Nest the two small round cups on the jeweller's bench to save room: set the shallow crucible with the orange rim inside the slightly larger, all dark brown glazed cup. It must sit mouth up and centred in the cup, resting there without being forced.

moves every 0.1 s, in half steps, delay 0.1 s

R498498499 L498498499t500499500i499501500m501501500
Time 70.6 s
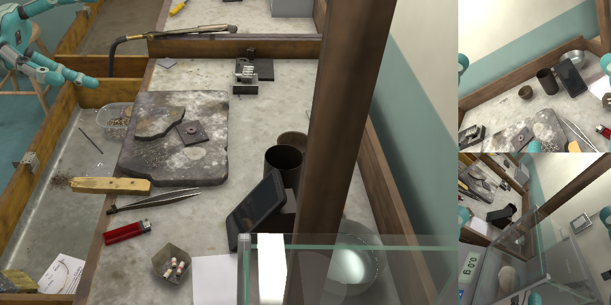C541 R485559249527514595593471478142t500418647i571541647m429541647e431596156 L445577393597518486487493401142t500582647i571459647m429459647e417506381

L506500502503504499500t500491500i492505500m508505500
L519506503506510502500t500488500i490506500m510506500
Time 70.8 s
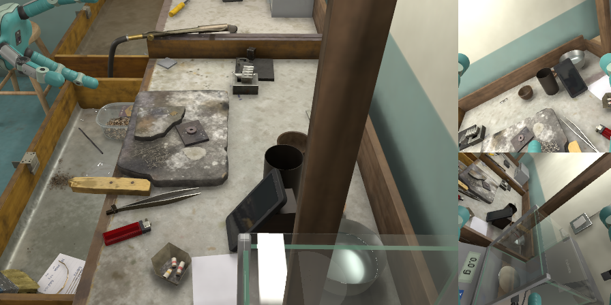C541 R485559249527514595593471478142t500418647i571541647m429541647e431596156 L445577393597518486487493401142t500581647i570460647m430460647e417506381

L539514506513518501500t500489500i490505500m510505500
R497498501 L561522508519526503500t500492500i490505500m510505500
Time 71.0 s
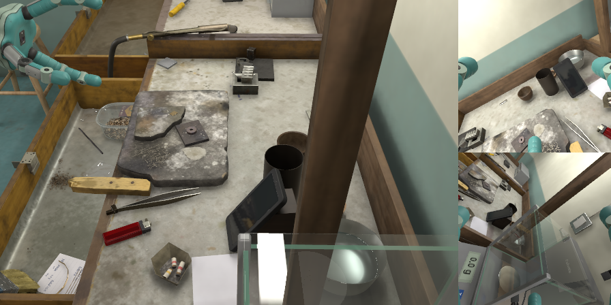C541 R485559249527514595593471478142t500418647i571541647m429541647e431596156 L447578393597519483484494401127t500572647i562464647m438464647e418507381

L577526509524534503500t500494500i490506500m510505500
L588530511526538504500t500495500i491506500m509506500
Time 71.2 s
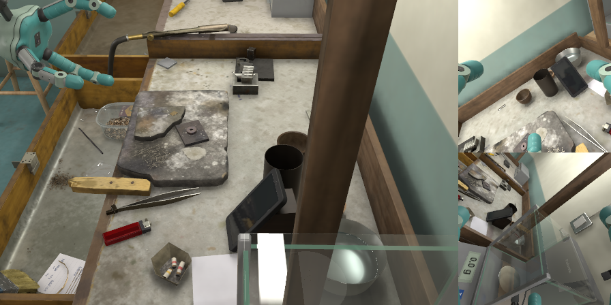C541 R485559249527514595593471478142t500418647i571541647m429541647e431596156 L452580394595521477476500403116t500567647i556467647m444467647e421509380

L592530508527540505500t500495500i497502500m503502500
L592532508528538504500t500493500i496502500m504502500
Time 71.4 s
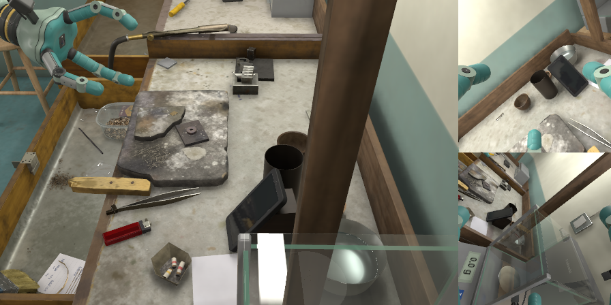C541 R485559249527514595593471478142t500418647i571541647m429541647e431596156 L460583395592524468465507406105t500563647i551471647m449470647e427512378

L590532507528538504500t500492500m503502500
L591532506528538504500t500496500i489506499m511507499
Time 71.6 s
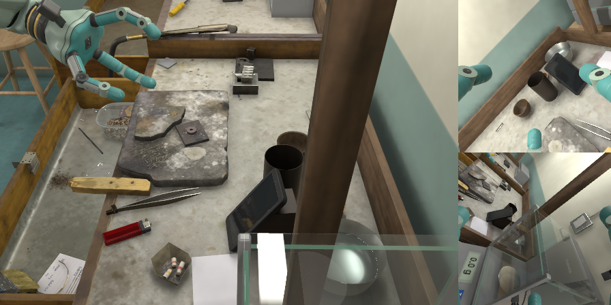C541 R485559249527514595593471478142t500418647i571541647m429541647e431596156 L468585395587528460455513412100t500559647i550471647m450471647e433516376

L591532506528538504500t500501500i498501500m502501500
L592532504528538504500t500501500i499500500m501500500
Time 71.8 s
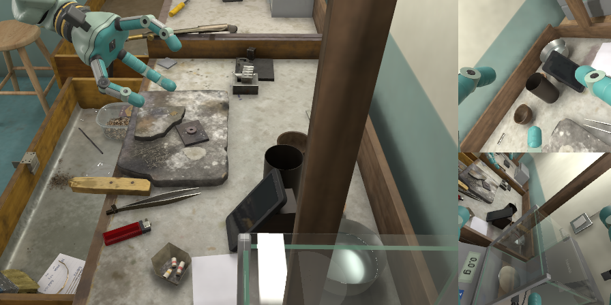C541 R485559249527514595593471478142t500418647i571541647m429541647e431596156 L475589395582533453445520419090t500556647i545474646m456475646e439520374

L591534503528540504500t500498499i504498500m496498500
L591534503528540504500
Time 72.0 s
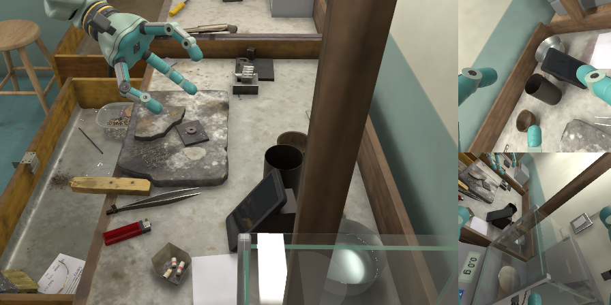C541 R485559249527514595593471478142t500418647i571541647m429541647e431596156 L481591396577537448438524425092t500558647i545474647m455474647e444525372

L592534501528538504500t500498500
L592534501528538504500
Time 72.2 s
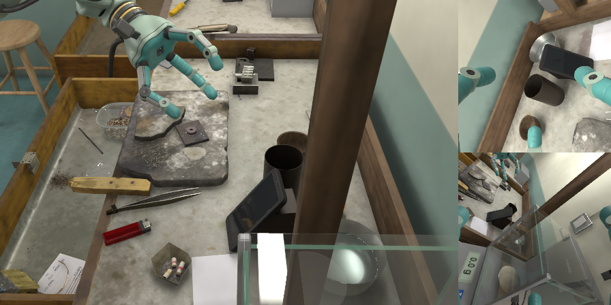C541 R485559249527514595593471478142t500418647i571541647m429541647e431596156 L490595396568543441428530438093t500555646i547473647m453473647e448531371

L591534498528538504500e538578493
L590534496528538504500
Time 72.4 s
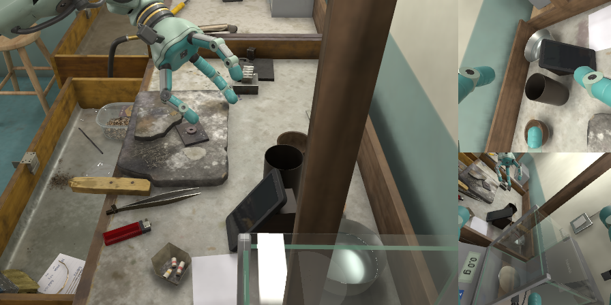C541 R485559249527514595593471478142t500418647i571541647m429541647e431596156 L496597396563547439423533446094t500555647i548473646m453473646e452537370

L589534495528538504500
L587536494528538504500
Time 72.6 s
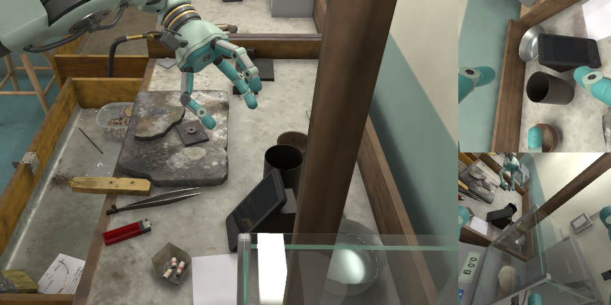C541 R485559249527514595593471478142t500418647i571541647m429541647e431596156 L503600395555553436417535458094t500555647i548473646m452473646e454543370

L576532492524530503500
L560528491516520501500
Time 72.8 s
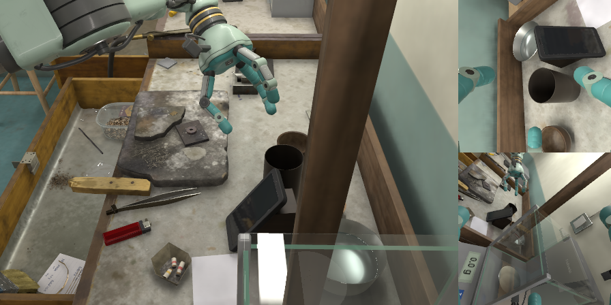C541 R485559249527514595593471478142t500418647i571541647m429541647e431596156 L511604395547559434412537470094t500555647i548473646m452473646e456550371

L538516493
L517506496
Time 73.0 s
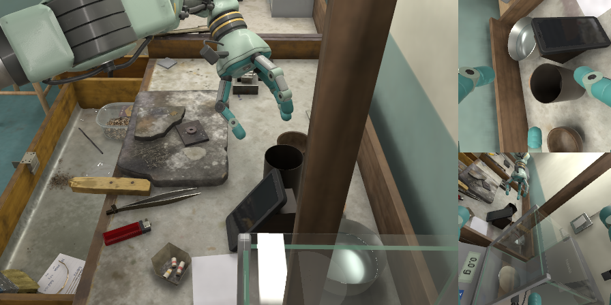C541 R485559249527514595593471478142t500418647i571541647m429541647e431596156 L518607394541564434409538481094t500555647i548473646m452473646e457557373

L504500498503500499500
hold
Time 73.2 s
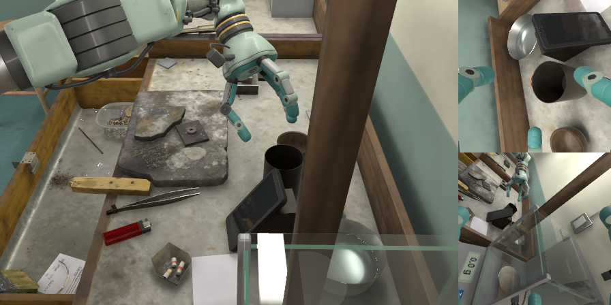C541 R485559249527514595593471478142t500418647i571541647m429541647e431596156 L519608394540564435409538481094t500555647i548473646m452473646e457559374

hold
L497496498500500500500
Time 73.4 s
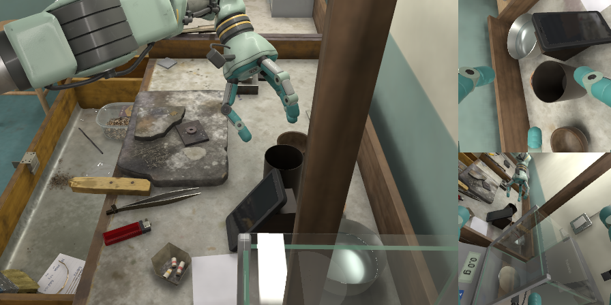C541 R485559249527514595593471478142t500418647i571541647m429541647e431596156 L519608394540564435409538482094t500555647i548473646m452473646e457559374

L496496500
hold
L497498498i499501500m501500500
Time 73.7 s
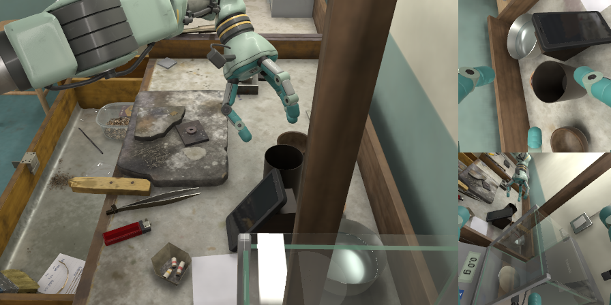C541 R485559249527514595593471478142t500418647i571541647m429541647e431596156 L519608394540564435409538482094t500555647i548473646m452473646e457559374

L501504491t500496500i494503500m506503500
L505514482t500500499i499500500m501500500
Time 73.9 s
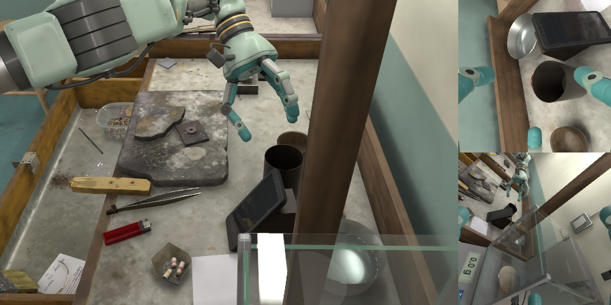C541 R485559249527514595593471478142t500418647i571541647m429541647e431596156 L519608394540564435409538482093t500555647i547473646m453473646e457559374

L512528470t500496500i495503500m505503500
L518538460t500501500i501499500m499499500
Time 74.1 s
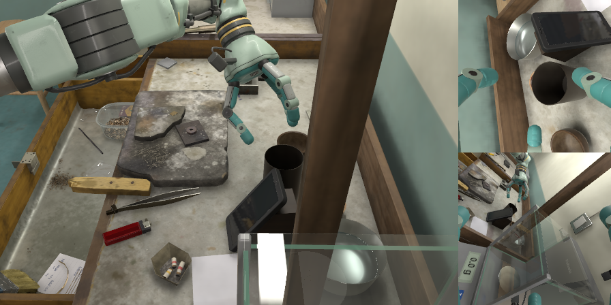C541 R485559249527514595593471478142t500418647i571541647m429541647e431596156 L520610392540564435409538482088t500553646i545474646m455474647e457560373

L520542458t500500501
L517540461498500499500t500501500
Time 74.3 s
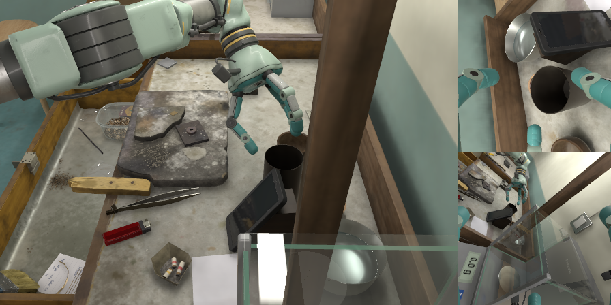C541 R485559249527514595593471478142t500418647i571541647m429541647e431596156 L521612390540564435409538482086t500552647i544475647m456475647e459562371

L511532471
L507524478i501500500
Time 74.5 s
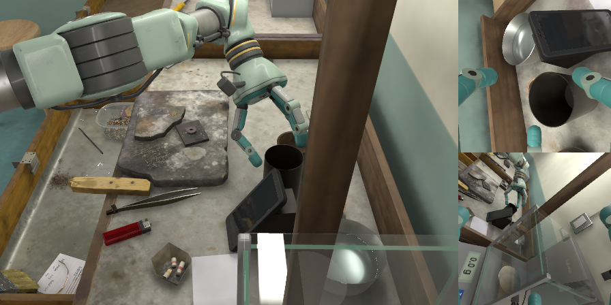C541 R485559249527514595593471478142t500418647i571541647m429541647e431596156 L523617386540564435409538482089t500553647i545474646m455474647e460564368

hold
hold
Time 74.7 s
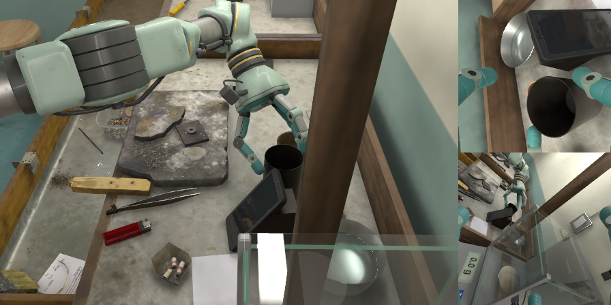C541 R485559249527514595593471478142t500418647i571541647m429541647e431596156 L524619384540564434409538481089t500553647i545474646m455474646e461566367

hold
Lt500495500i495503500m504503500
Lt500488500i489506500m510506500
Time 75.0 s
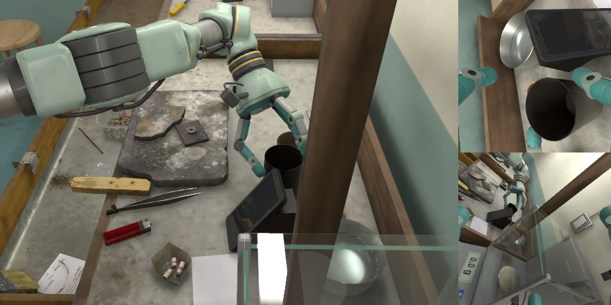C541 R485559249527514595593471478142t500418647i571541647m429541647e431596156 L524619384540564434409538481089t500553647i546474646m455474646e461566366

Lt500488500m510506500
Lt500488500i490506500m510506500
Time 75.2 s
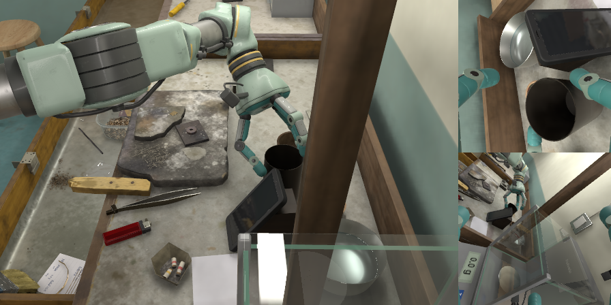C541 R485559249527514595593471478142t500418647i571541647m429541647e431596156 L524619384540564434409538481080t500548647i541476647m458476647e461566366

Lt500499500i499501500m502502500
Lt500497499i497502499m506506499
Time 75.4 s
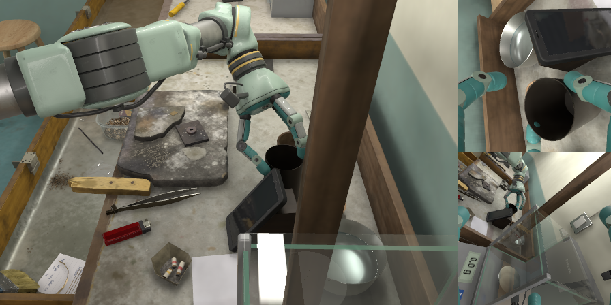C541 R485559249527514595593471478142t500418647i571541647m429541647e431596156 L524619384540564434409538481070t500543647i535480647m462476647e461566366

Li497502499m507507498
Lt500491498i493504498m510508497
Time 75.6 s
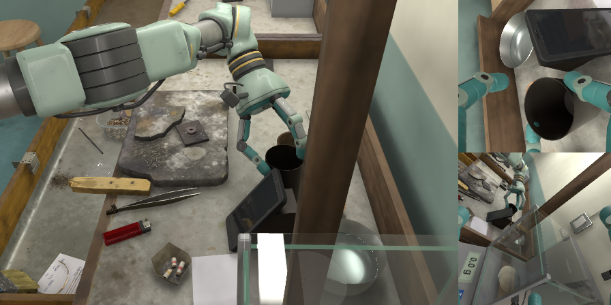C541 R485559249527514595593471478142t500418647i571541647m429541647e431596156 L524619384540564434409538481070t500544647i534480646m462476647e461566366

Lm509508498
hold
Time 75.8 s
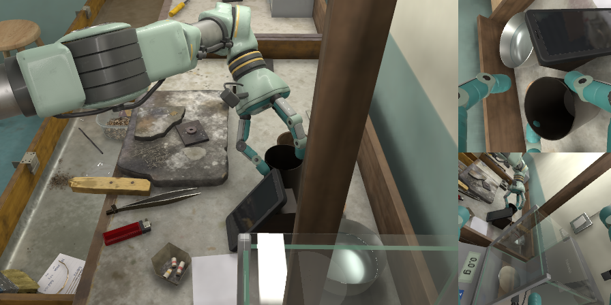C541 R485559249527514595593471478142t500418647i571541647m429541647e431596156 L524619384540564434409538481066t500544647i531482646m463477646e461566366

Lm507509499
Lm507510499
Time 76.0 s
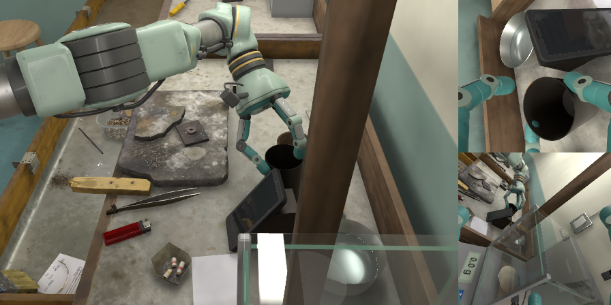C541 R485559249527514595593471478142t500418647i571541647m429541647e431596156 L524619384540564434409538481063t500543646i528484645m464476646e461566366

hold
hold
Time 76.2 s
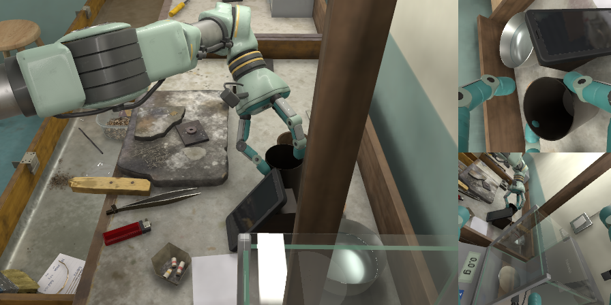C541 R485559249527514595593471478142t500418647i571541647m429541647e431596156 L524619384540564434409538481063t500543646i528484645m464476646e461566366

hold
L494494498
hold
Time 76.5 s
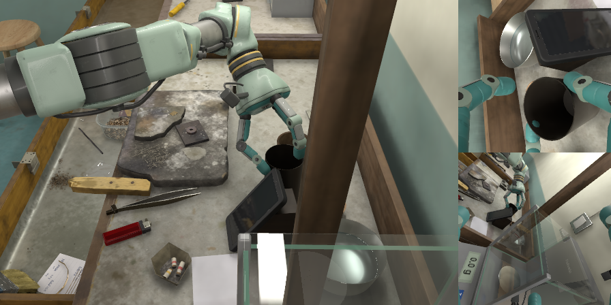C541 R485559249527514595593471478142t500418647i571541647m429541647e431596156 L524619384540564434409538481063t500543646i528484645m463476647e461566366

Lm507511498
hold
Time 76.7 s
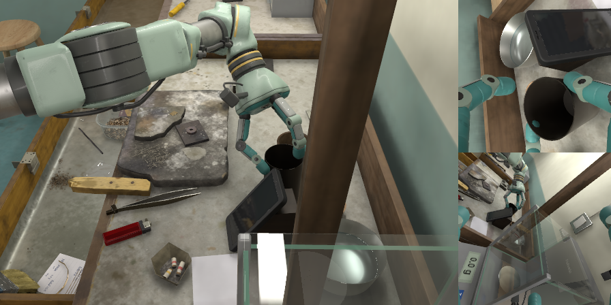C541 R485559249527514595593471478142t500418647i571541647m429541647e431596156 L524619384540564434409538481063t500543646i528484645m463476647e461566366

hold
L494490498
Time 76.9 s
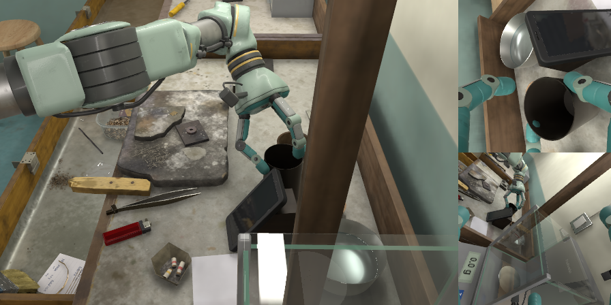C541 R485559249527514595593471478142t500418647i571541647m429541647e431596156 L524619384540564434410538481063t500543646i528484645m463477647e461566366

L490484501
L479482503
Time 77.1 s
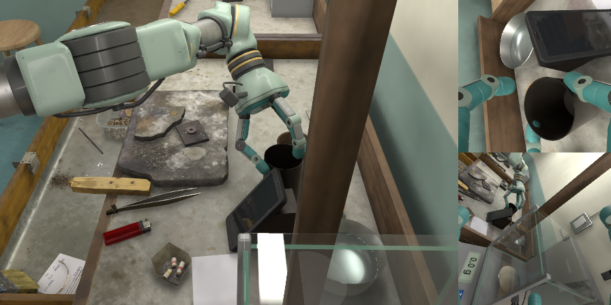C541 R485559249527514595593471478142t500418647i571541647m429541647e431596156 L524619384540564434409538481063t500543646i528484645m463477647e461565366

L470484507
L460490508
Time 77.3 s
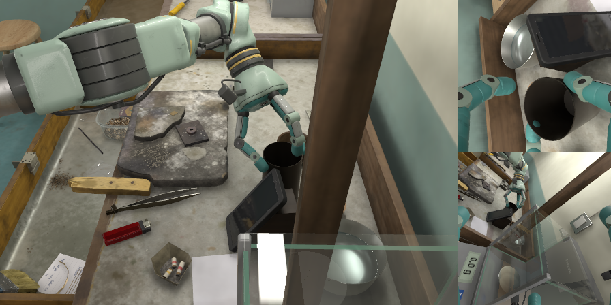C541 R485559249527514595593471478142t500418647i571541647m429541647e431596156 L523618384540564434410538481063t500543646i528484645m463477647e461564365

L457494508
L461502509
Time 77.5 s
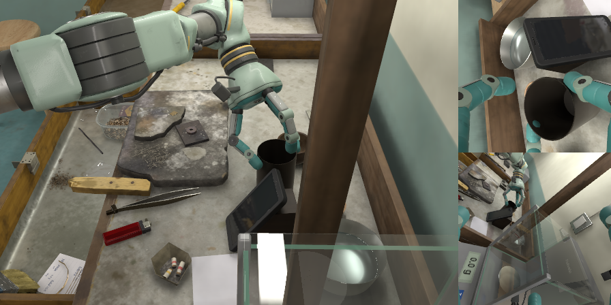C541 R485559249527514595593471478142t500418647i571541647m429541647e431596156 L520617385541564435410538481063t500543646i528484645m463477647e461562365

L470508507
L481512504
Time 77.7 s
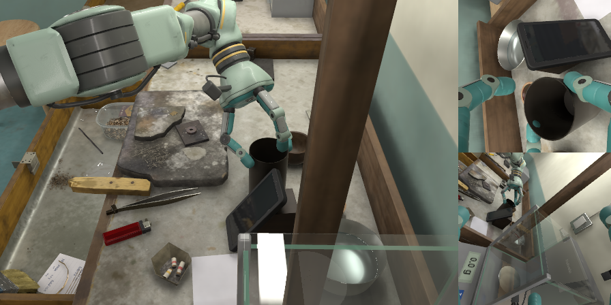C541 R485559249527514595593471478142t500418647i571541647m429541647e431596156 L517617386541564435410538481063t500543646i528484645m463477647e461560364

L489512502
L493508500m506511498
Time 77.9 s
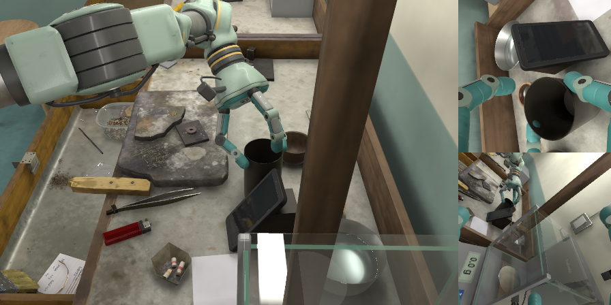C541 R485559249527514595593471478142t500418647i571541647m429541647e431596156 L515618386541564434410538481063t500543646i528484645m463477647e461560364

hold
hold
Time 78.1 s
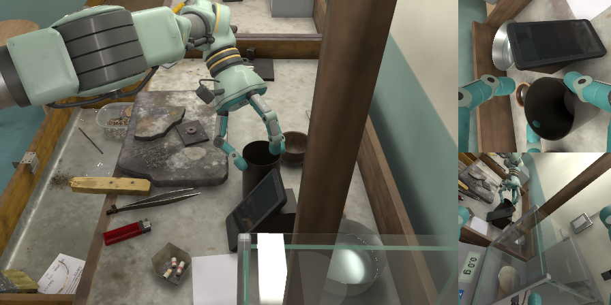C541 R485559249527514595593471478142t500418647i571541647m429541647e431596156 L515619386541564434410538481063t500543646i528484645m463477647e461561365

hold
hold
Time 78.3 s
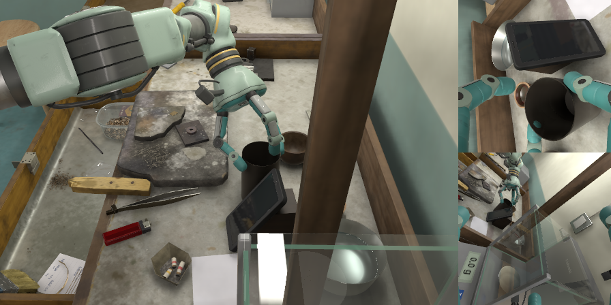C541 R485559249527514595593471478142t500418647i571541647m429541647e431596156 L515619386540564434410538481064t500543646i528484645m462478647e461561365

Lt500496499m504505499
Lt500501500m501500500
Lt500501500i501499500m499499500
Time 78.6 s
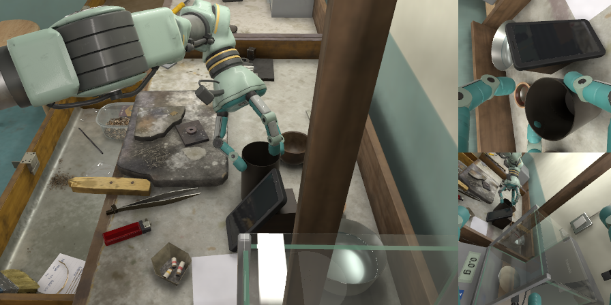C541 R485559249527514595593471478142t500418647i571541647m429541647e431596156 L515619386540564434409538481064t500544646i528484645m461478647e461561365

Lt500502500i503498500m498499500
Lt500503500i504498500m496499500
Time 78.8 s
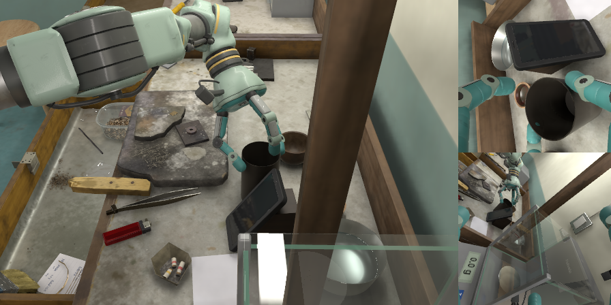C541 R485559249527514595593471478142t500418647i571541647m429541647e431596156 L515619386540564434409538481066t500545646i528484645m461476647e461561365

Lt500508500i512493501m493497500
Lt500508500i514492502m493496500
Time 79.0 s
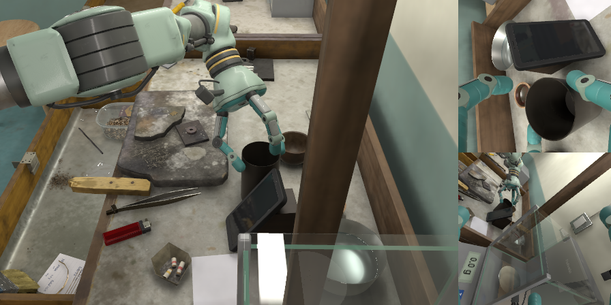C541 R485559249527514595593471478142t500418647i571541647m429541647e431596156 L515619386540564434409538481071t500547646i531482645m459476647e461561365

Lt500504500i513493502m497498500
Lt500501500
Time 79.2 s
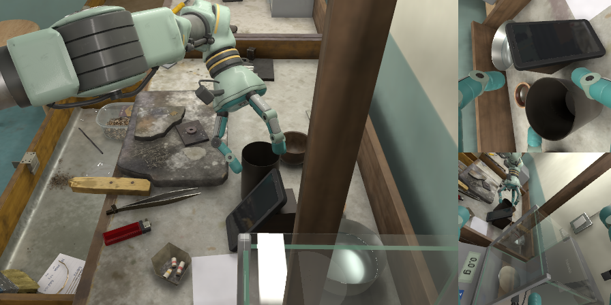C541 R485559249527514595593471478142t500418647i571541647m429541647e431596156 L515619386540564434409538481086t500553647i540477646m454473647e461561365

Li504498500
L497490501
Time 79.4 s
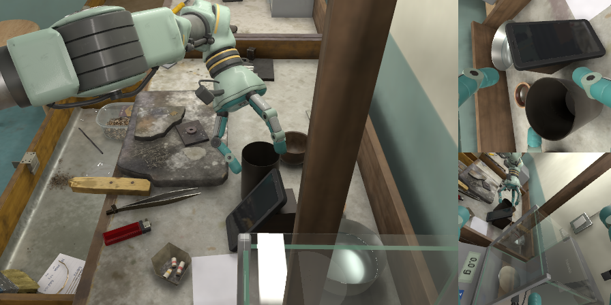C541 R485559249527514595593471478142t500418647i571541647m429541647e431596156 L515619386540564434409538481089t500553647i545475647m454473647e461561365

L497478501
L498460499502498501500
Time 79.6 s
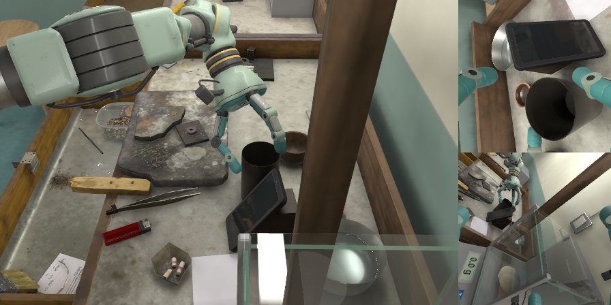C541 R485559249527514595593471478142t500418647i571541647m429541647e431596156 L515619386540564434409538481090t500553646i546474647m454473647e461561365

L501442498503492502500e500462486
L510436495507484507500e504458467
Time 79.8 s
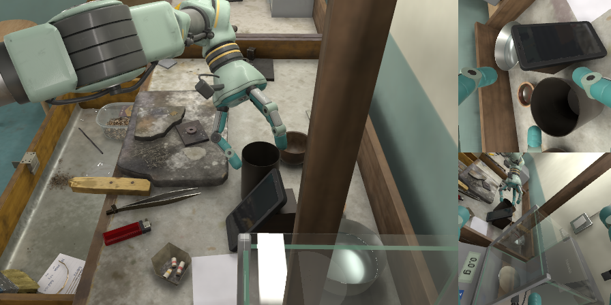C541 R485559249527514595593471478142t500418647i571541647m429541647e431596156 L515616386541564435409538481090t500553646i546474647m454473647e461559364

L524438492509474513500
L541452488511468516500t500498500i498501500m502501500
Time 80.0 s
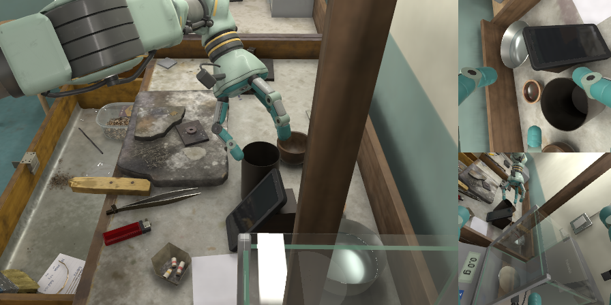C541 R485559249527514595593471478142t500418647i571541647m429541647e431596156 L516611386542566438410537477090t500553646i546474647m454473647e461555362

L554470489514462519500t500494500i493504500m506504500
L561486489514460519500t500499500i498501500m501501500
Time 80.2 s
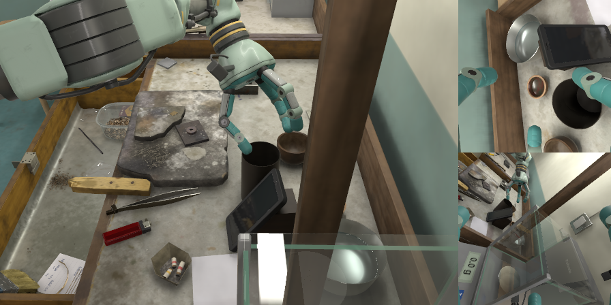C541 R485559249527514595593471478142t500418647i571541647m429541647e431596156 L519607386545570444411533470088t500552647i545474647m455474647e462553358

L567494488515460517500t500495500i494503500m506503500
L567500488514460516500t500500501i501499500m499500500
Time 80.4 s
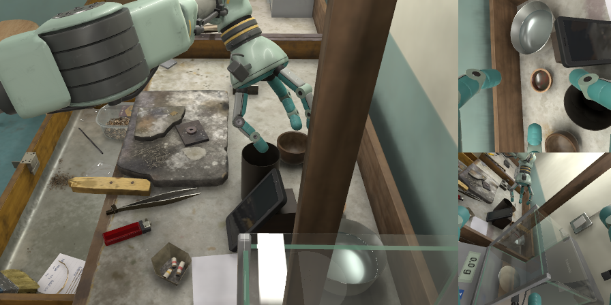C541 R485559249527514595593471478142t500418647i571541647m429541647e431596156 L525607385546575453413529461082t500550647i542476647m457475647e464555352

L565502487514460516500t500500501m499500500
L565508484513460517500t500501500m498499500
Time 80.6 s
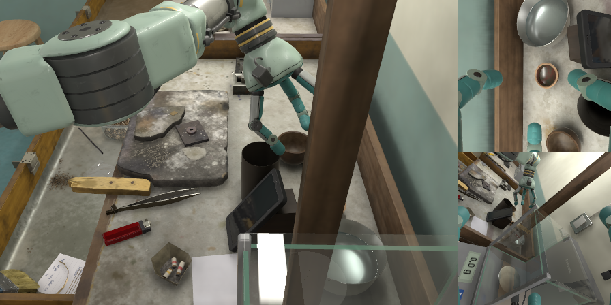C541 R485559249527514595593471478142t500418647i571541647m429541647e431596156 L529607385547578459415528455079t500548647i541477647m459476647e465558348

L561516482514460519500
L555528480515460517500t500500499
